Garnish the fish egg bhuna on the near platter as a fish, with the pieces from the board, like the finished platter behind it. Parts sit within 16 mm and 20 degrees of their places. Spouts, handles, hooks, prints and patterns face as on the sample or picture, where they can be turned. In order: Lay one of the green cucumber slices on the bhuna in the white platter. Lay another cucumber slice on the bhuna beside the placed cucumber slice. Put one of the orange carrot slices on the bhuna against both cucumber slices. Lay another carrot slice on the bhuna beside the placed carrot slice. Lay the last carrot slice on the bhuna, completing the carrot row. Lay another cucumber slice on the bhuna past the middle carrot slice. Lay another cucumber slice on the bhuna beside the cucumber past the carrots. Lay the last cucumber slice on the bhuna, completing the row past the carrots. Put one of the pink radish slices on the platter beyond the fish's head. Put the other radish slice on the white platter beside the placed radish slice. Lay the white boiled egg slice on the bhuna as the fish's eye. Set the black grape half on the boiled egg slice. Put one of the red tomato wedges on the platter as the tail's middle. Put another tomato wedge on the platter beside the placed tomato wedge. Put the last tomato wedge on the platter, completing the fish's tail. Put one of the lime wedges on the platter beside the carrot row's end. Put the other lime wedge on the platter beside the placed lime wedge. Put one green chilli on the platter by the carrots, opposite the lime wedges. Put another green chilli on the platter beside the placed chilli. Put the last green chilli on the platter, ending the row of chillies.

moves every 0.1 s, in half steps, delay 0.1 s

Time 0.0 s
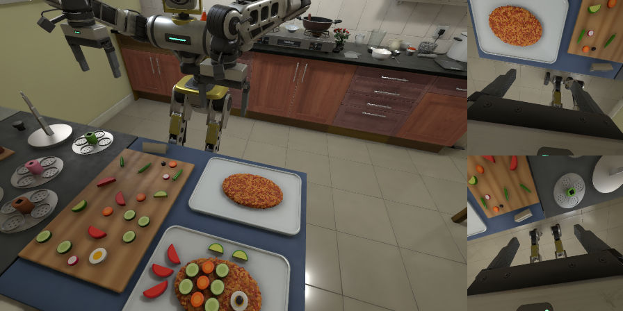C543 R401573415500600500405500532110e356530470 L496584386500600500405500532110e544523440

hold
R500494500 L500494500
R500482500e500482500 L500482500e500482500
R500466500e500464500 L500466500e500464500
R500452500e500454500 L500454500e500454500
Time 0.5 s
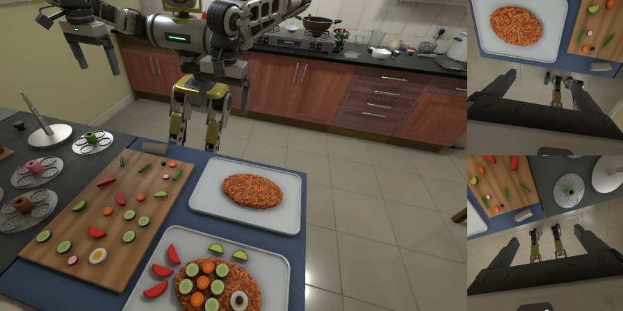C543 R401570415500600500405500532110e357529470 L496581386500600500405500532110e544522440

R500446500e502454500 L500448500e498454500
R500450500e502456500 L500450500e498456502
R500460500e500460500 L500458500e500460500
R500466500e498460500 L500464500e500460498
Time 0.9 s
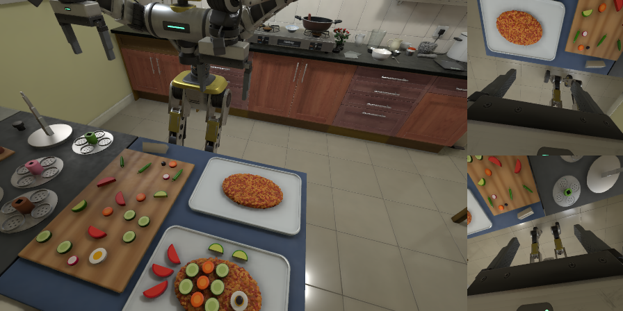C543 R401559415500600500405500532110e357519470 L496570386500600500405500532110e544512440

R500472500e496462500 L500472500e502462498
Le502478498
R500498500 L500498500
hold
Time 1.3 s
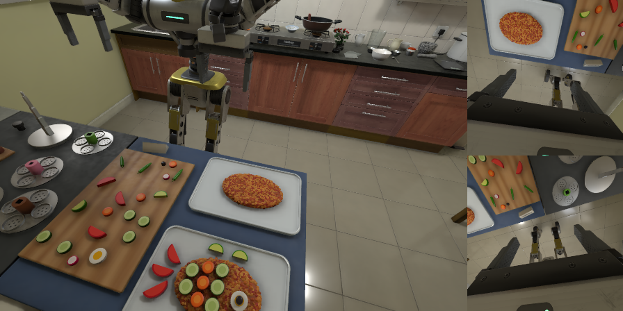C543 R401554415500600500405500532110e356512470 L496566386500600500405500532110e544504440

hold
hold
hold
B500500504
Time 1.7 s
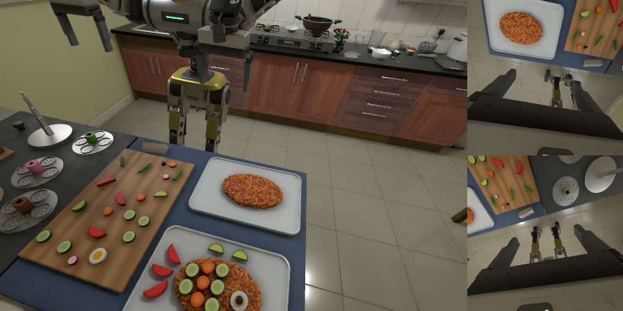C543 R401554415500600500405500532110e356512470 L496566386500600500405500532110e544504440

B500500512
B500500522
B500500531
R502500500 L502500500 B500500540
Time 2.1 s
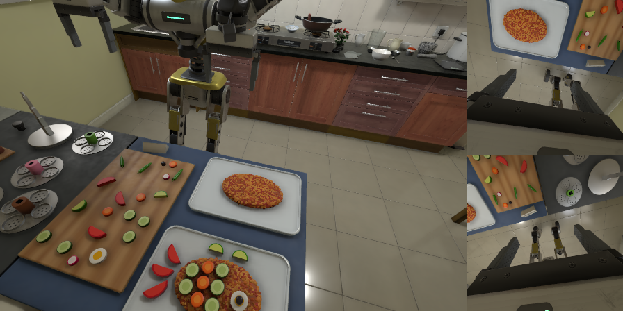C543 R406554413500600500404500527110e358512467 L502565388500600500404500527110e547504443

B500500548
L502500502 B500500555
L502500502 B500500562
R502498500 B500500568
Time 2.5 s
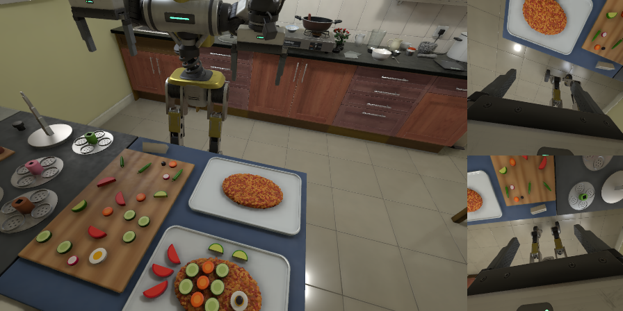C543 R422554406500600500401500512110e366512454 L521566397500600500401500513110e556504457

B500500572
L502500500 B500500576
R500500500 B500500579
B500500580
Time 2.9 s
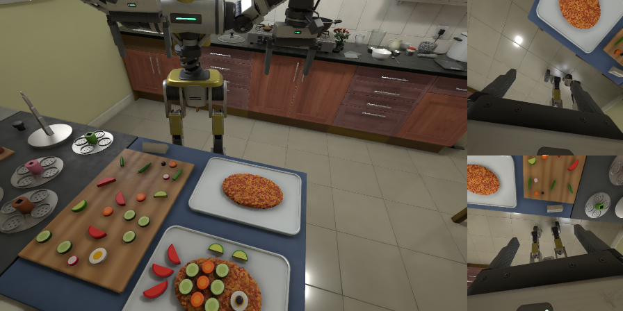C543 R447554402500600500401500490110e382512436 L546566415500600500400500490110e567505480

B500500581
R500500500 B500500580
B500500579
B500500576
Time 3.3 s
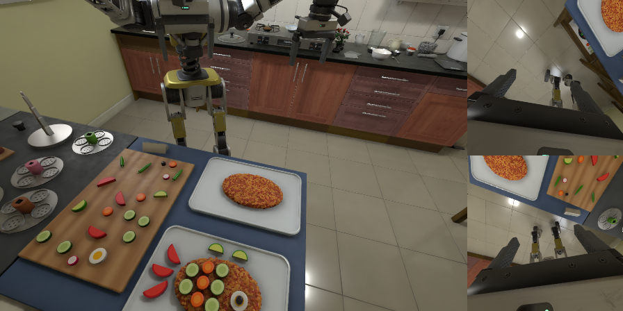C543 R475554403500600500406500466110e403512421 L568566440500600500406500466110e572505509

B500500572
B500500567
B500500561
L499500499 B500500554
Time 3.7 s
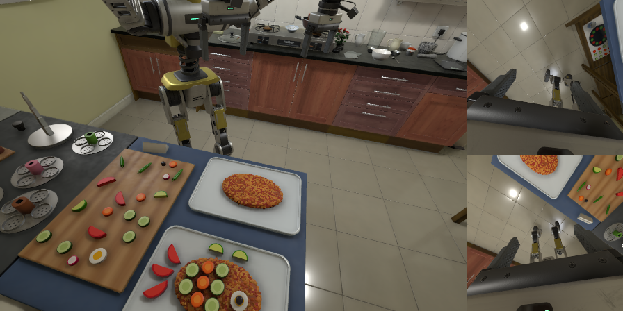C543 R499554410500600500415500447110e426512412 L582566466500600500415500447110e571505535

R499500498 B500500546
B500500538
B500500530
L499500498 B500500521
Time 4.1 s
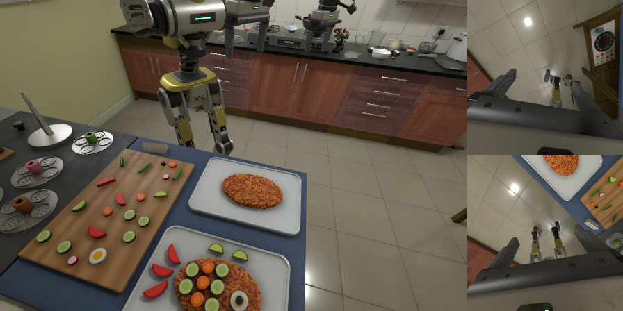C543 R513554417500600500423500436110e441512408 L587566483500600500423500436110e567505551

B500500512
R497500499 L500500496 B502500504
B511500500
B523500499
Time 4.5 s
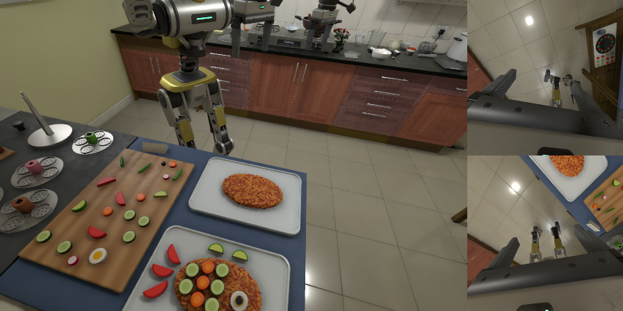C543 R516554419500600500425500434110e445512408 L588565487500600500425500434110e565504555

R504502495 L503502498 B536500499
B547500499
B555500500
B560500500
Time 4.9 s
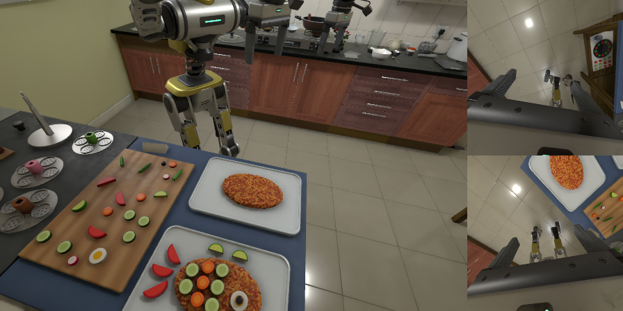C543 R526554406500600500425500434110e454512397 L599565474500600500425500434110e575504544

B563500500
B563500499
B561500499
B555500499
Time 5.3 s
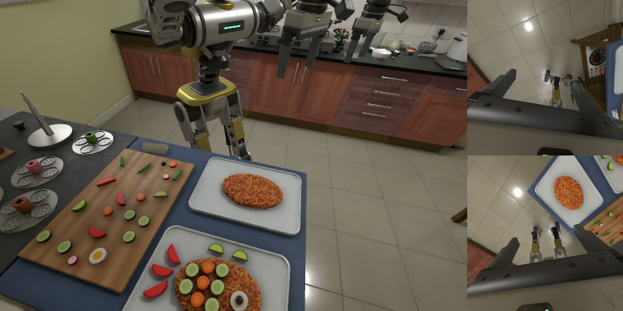C543 R545554385500600500425500434110e472512377 L618566453500600500425500434110e593504524

B547500500
B537500500
B526500500
B513500500
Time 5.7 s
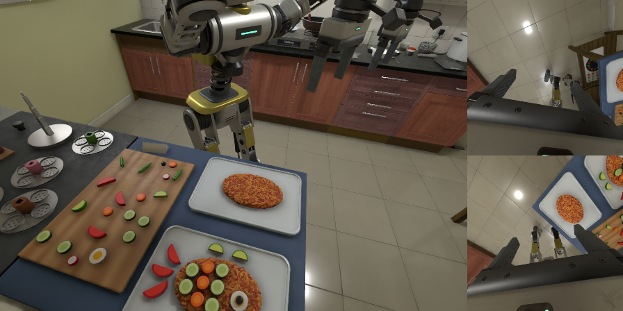C543 R558554370500600500425500434110e486512361 L630566438500600500425500434110e607504508

B503500494
B499500480
L497498499 B499500463
R498502497 B500500448
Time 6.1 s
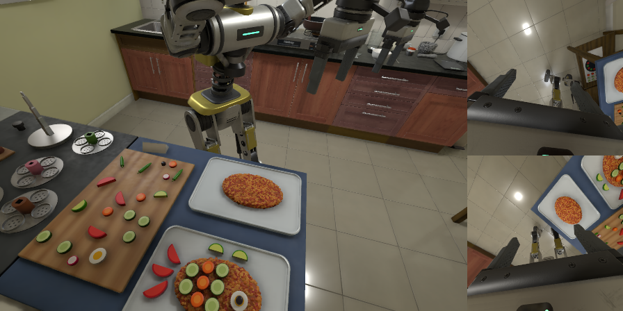C543 R555554367500600500422500437110e486512359 L630565432500600500422500437110e610504503

R498502497 L499500496 B500500439
B500500438
B501500445
B501500457
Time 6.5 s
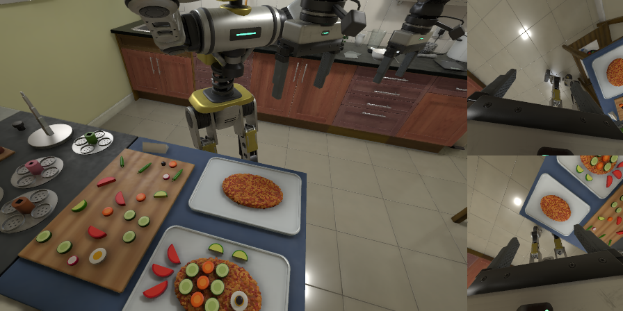C543 R535554358500600500412500452110e467512363 L621565409500600500412500452110e614504483

B500500474
hold
R503498503 L502500504
hold
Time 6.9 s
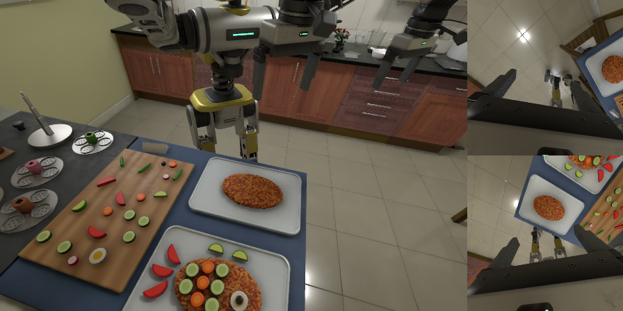C543 R528554356500600500409500458110e458512366 L617565401500600500409500458110e615504472

hold
hold
hold
hold
hold
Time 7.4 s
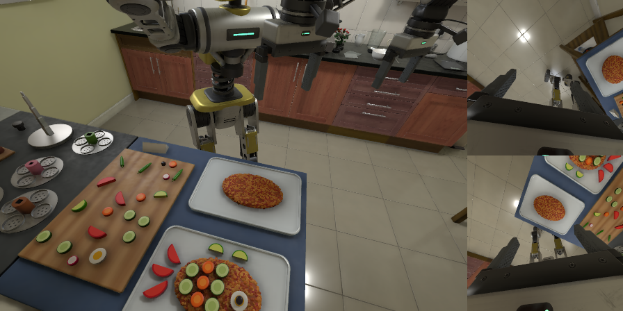C543 R529554356500600500409500458110e459512366 L618565401500600500409500458110e616504473

R499500499
R493502496501502499500
R483506492501504499500
R474510487503506497500
R464512484505508497500e464522489
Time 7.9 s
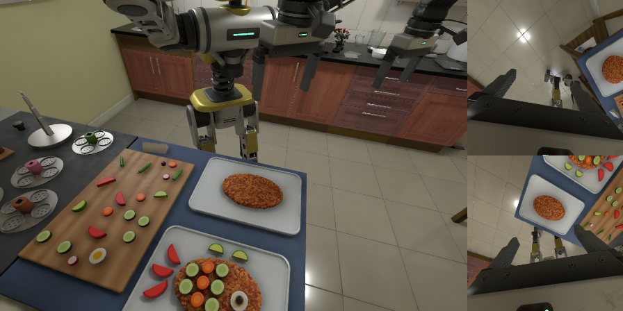C543 R527555355501600501409501459110e456512365 L618566401500600500409500458110e616504473

R455516481505510497500e455530487
R446520479504512496500e443532489
R435522480504514496500e433534494
R425526479507516495500e426538498
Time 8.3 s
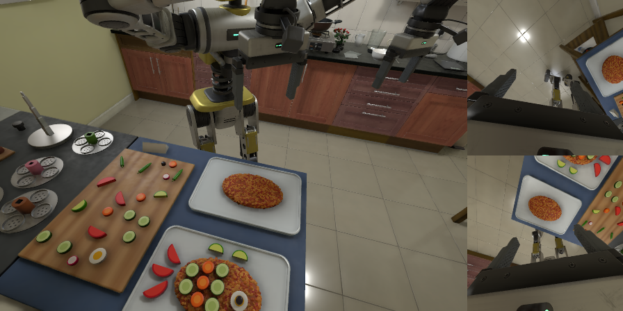C543 R518558351504600504406505466110e446518363 L618565401500600500409500458110e616504473

R421530480507518495500e421542504
R414534482504522496500e417544512
R409536488503524497500e412546520
R403536494504524498500e412544529
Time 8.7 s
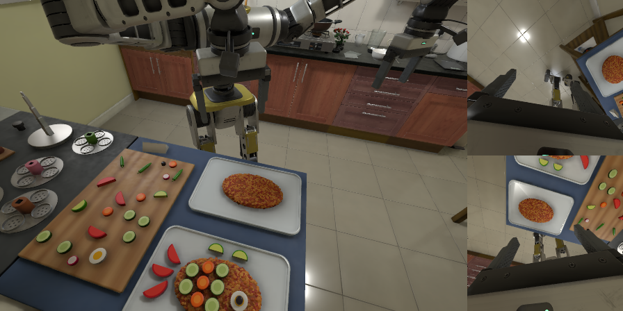C543 R501565347508599507403510480110e429527364 L618566401500600500409500458110e616504473

R401538500504524498500e412544539
R398538506503526500500e415542547
R399536511500526503500e418540556
R402534520500526503500e421536564
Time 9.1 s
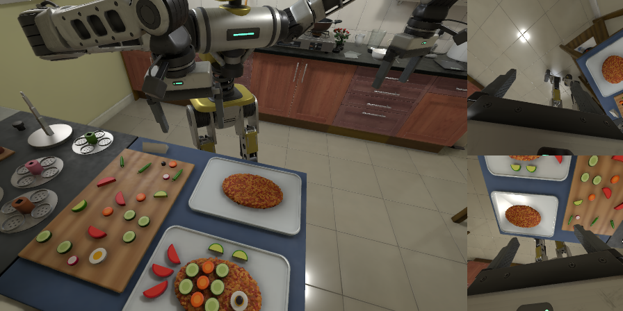C543 R479573347511599507401511499110e409537372 L618565401500600500409500458110e616504473

R406532524499526504500e427530569
R411530528497526506500e439520571
R417526530499524507500e447516571
R424522531499522507500
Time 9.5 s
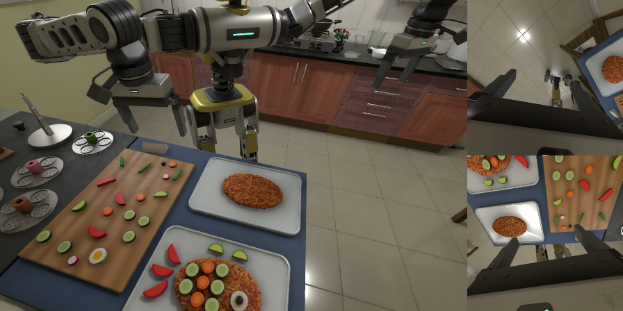C543 R458580352510599504402509518110e394543387 L618565401500600500409500458110e616504473

R432518534498520509500
R441514533498518509500
R449512530499516507500e476500554 Le500500500
R459510525499514507500e483494546
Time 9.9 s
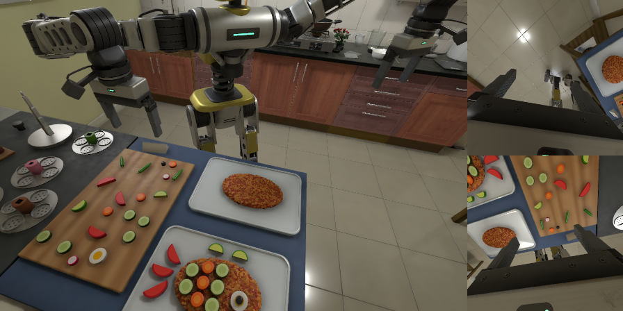C543 R443584359505600501406504533110e385546402 L618565401500600500409500458110e616504473

R469506520499510507500
R478504515499508504500
R486502509
hold
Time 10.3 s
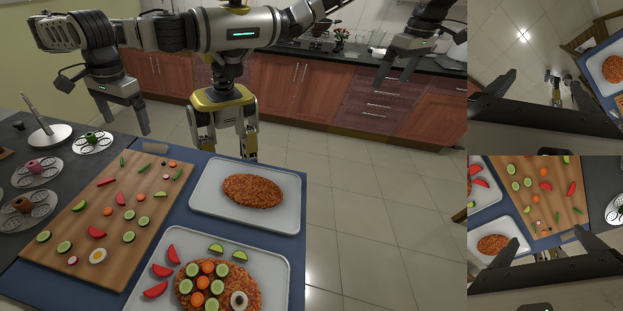C543 R436586364500600500409501541110e382545410 L618565401500600500409500458110e616504473

R500500500
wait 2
E499500
E485500
E457500
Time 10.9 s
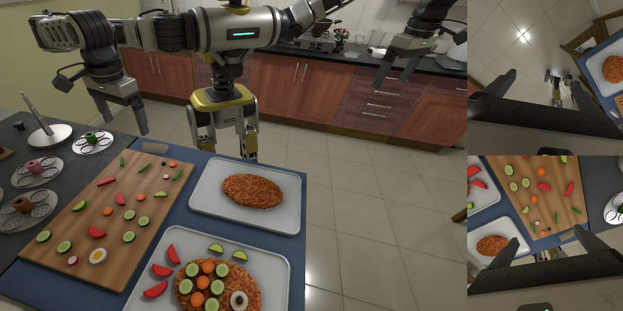C543 R435586364500600500409500541110e382545411 L618565401500600500409500458110e616504473

E423500
E393501
E376501
E373501
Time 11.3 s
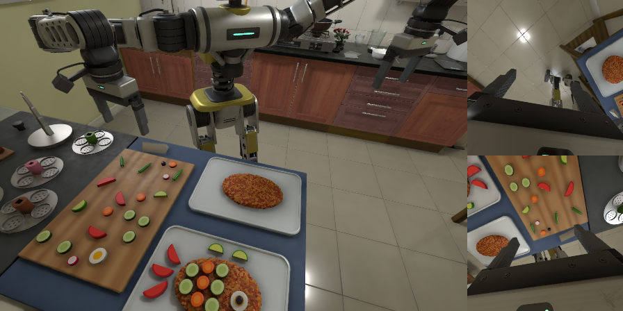C543 R435586364500600500409500541110e382545411 L618565401500600500409500458110e616504473

E387500
E415500
E450500
hold
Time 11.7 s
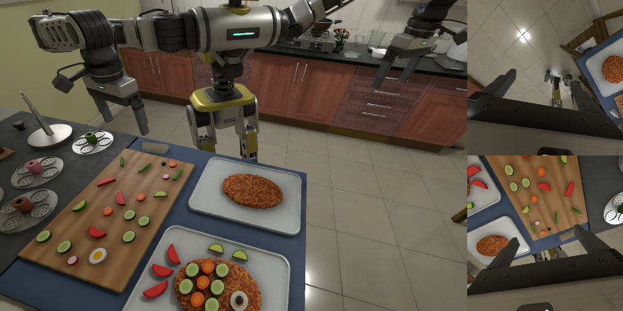C543 R435586364500600500409500541110e382545411 L618565401500600500409500458110e616504473

hold
hold
hold
hold
hold
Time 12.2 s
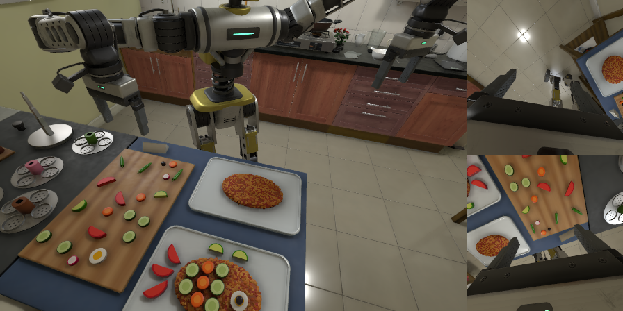C543 R435586364500600500409500541110e382545411 L618565401500600500409500458110e616504473

R498514484500512502460
R498530468502524502460
R496542452502528500460
R495552442500530500470
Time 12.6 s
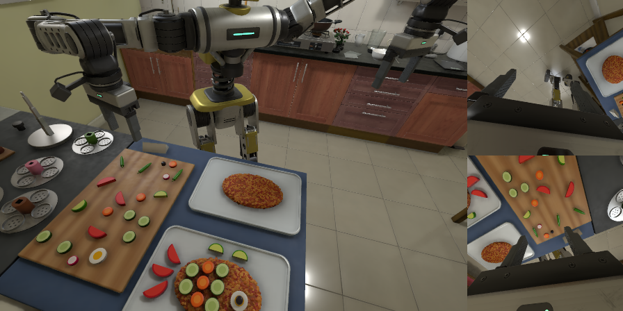C543 R435590359500600501414499552069e383545408 L618565401500600500409500458110e616504473

R494560434498530500500
R496568430498528500500
R496572430498528500500
R494576434498528500500
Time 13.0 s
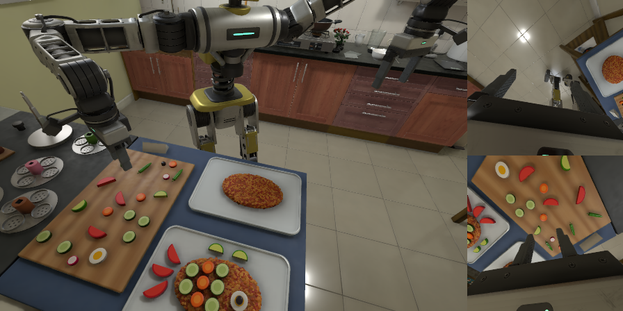C543 R434604345500600501428499569045e386546400 L618565401500600500409500458110e616504473

R495578442498528500500
R496578452500528500500
R498572464498530500500
R499564478498530500500
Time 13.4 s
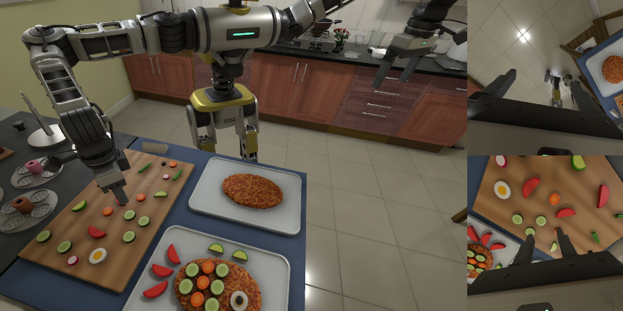C543 R433621333500600501444499583045e391548391 L618565401500600500409500458110e616504473

R501548488498528500500
R499534494500526500500
R500520498500516500500
R500510500
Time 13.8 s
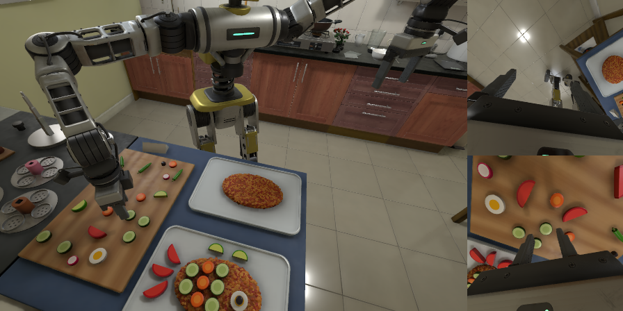C543 R433630331499600501462499592045e394551387 L618565401500600500409500458110e616504473

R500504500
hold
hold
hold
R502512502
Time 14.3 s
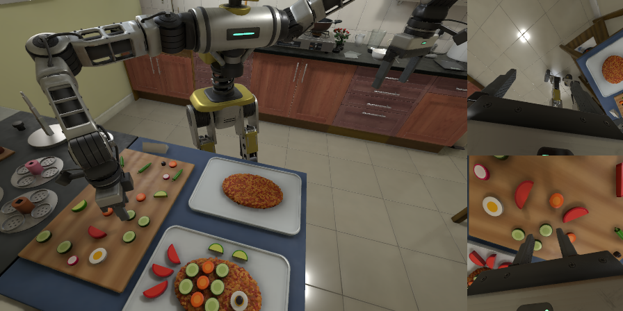C543 R432631331499600501463499593045e394551386 L618565401500600500409500458110e616504473

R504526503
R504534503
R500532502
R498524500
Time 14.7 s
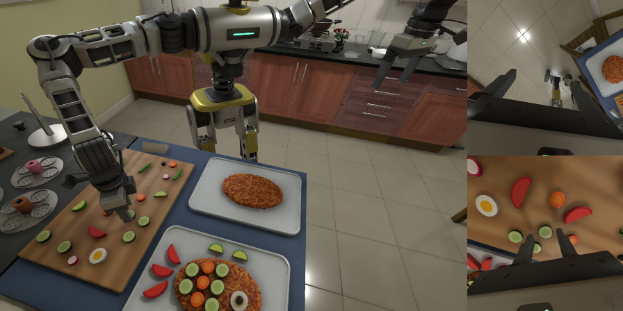C543 R433636332499600501462499593045e395553385 L618565401500600500409500458110e616504473

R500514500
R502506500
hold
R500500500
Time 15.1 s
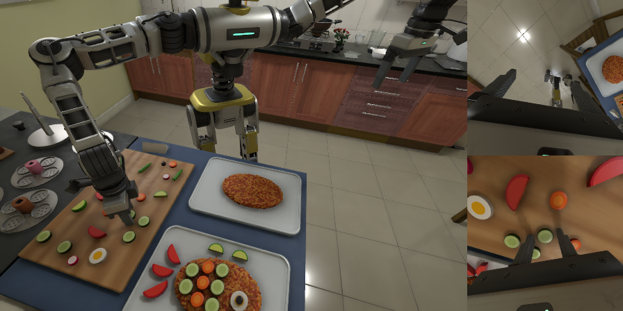C543 R433639332499600501462499593045e396554385 L618565401500600500409500458110e616504473

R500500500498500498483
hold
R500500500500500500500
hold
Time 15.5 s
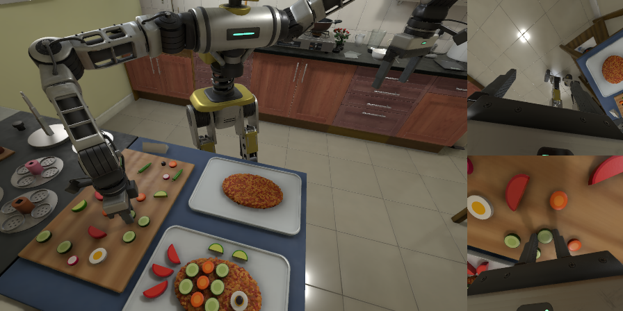C543 R433639332500600500462500593029e396554385 L618565401500600500409500458110e616504473

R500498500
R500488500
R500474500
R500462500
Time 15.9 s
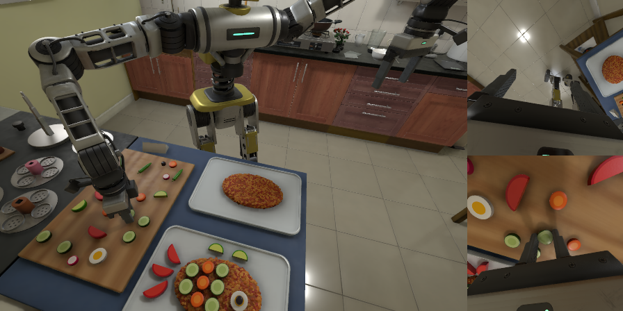C543 R433639332500600500462500593029e396553385 L618565401500600500409500458110e616504473

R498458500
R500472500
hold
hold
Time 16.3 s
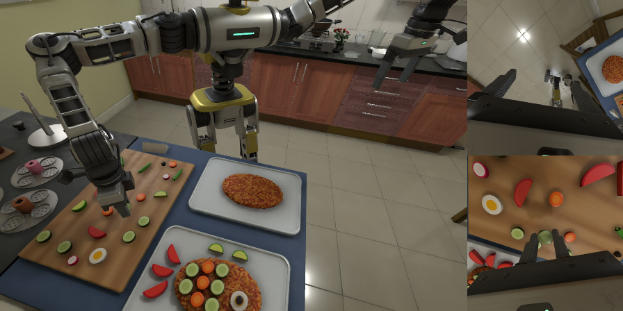C543 R433631332500600500462500593029e394551387 L618565401500600500409500458110e616504473

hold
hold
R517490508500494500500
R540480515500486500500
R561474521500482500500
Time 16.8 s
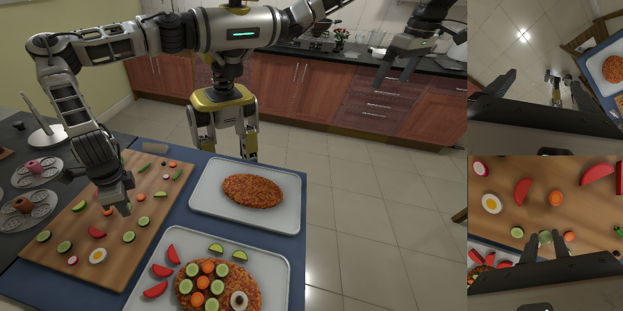C543 R434630332500600500461500592029e394551387 L618565401500600500409500458110e616504473

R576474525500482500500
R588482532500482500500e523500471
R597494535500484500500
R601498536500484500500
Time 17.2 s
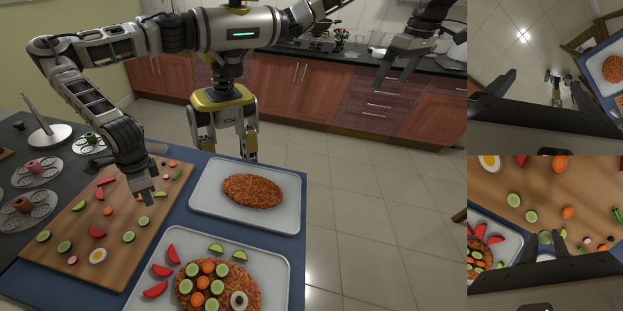C543 R450625338500600500449500586029e397552383 L618566401500600500409500458110e616504473

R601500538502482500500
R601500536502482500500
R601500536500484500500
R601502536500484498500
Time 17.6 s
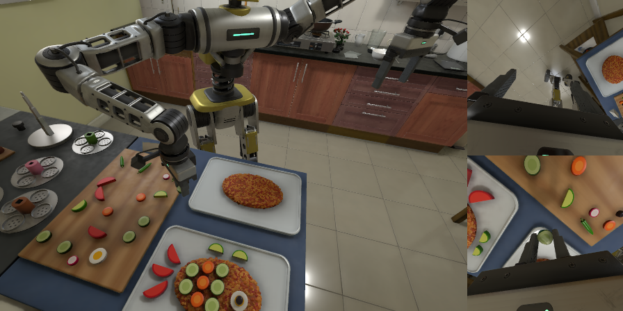C543 R472625346499600500438499579029e408555373 L618565401500600500409500458110e616504473

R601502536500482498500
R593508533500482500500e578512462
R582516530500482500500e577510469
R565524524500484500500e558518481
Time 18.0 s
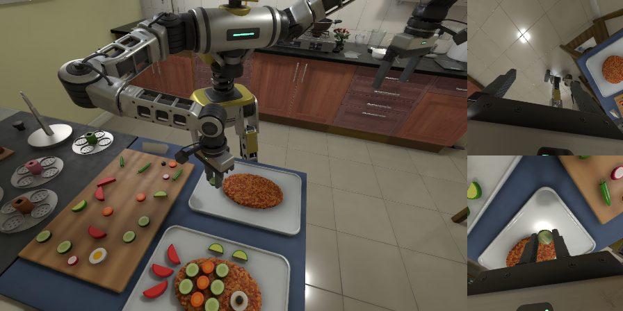C543 R494626353499600500428500570029e424558364 L618565401500600500409500458110e616504473

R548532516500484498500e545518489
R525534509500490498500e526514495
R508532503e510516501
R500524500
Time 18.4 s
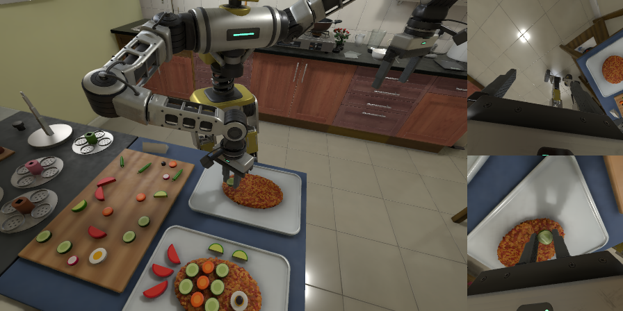C543 R505632357500600500421500562029e434561361 L618566401500600500409500458110e616505473

R500516500500500500507
hold
R500502500
hold
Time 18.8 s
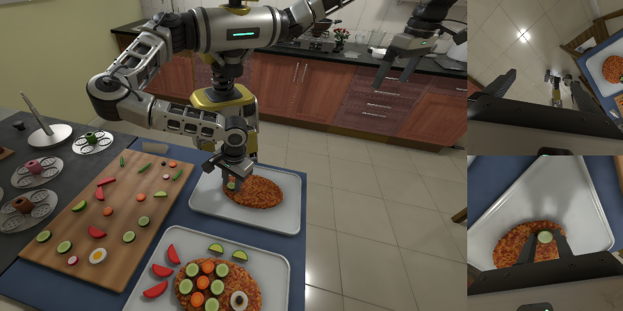C543 R505636357500600500421500562036e435563361 L618566401500600500409500458110e616504473

hold
hold
R500486500
R498472498
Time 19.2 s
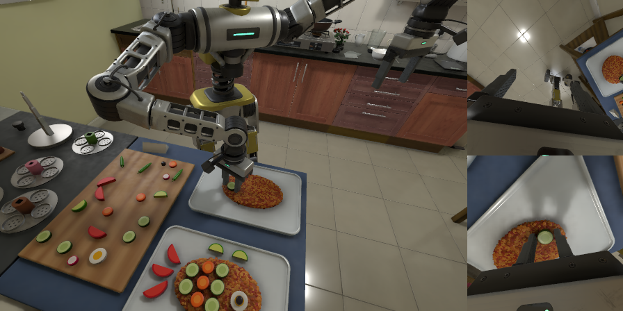C543 R505636357500600500421500562036e435563361 L618566401500600500409500458110e616504473

R485462492
R468458484500500500509
R444464472
R427476464
